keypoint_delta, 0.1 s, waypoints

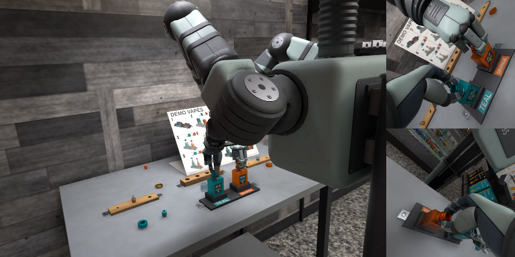R 145 344 832, -1 100 -1, 22 0 -98, 19, tips 12 23 105, 20 54 106, 5 56 106, -8 36 47. L 51 344 773, 0 100 -1, 21 -1 -98, 18, tips 13 -23 104, 20 -53 105, 5 -55 105, -8 -36 47. Base. Camera 451, -2 24 97, 100 7 0

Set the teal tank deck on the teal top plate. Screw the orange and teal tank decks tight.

R499500500519501485482501517t501511497i499495499m500494498r500499500 L499501500483500515519499483t500490497i499507498m500504499r500500500 B500500500
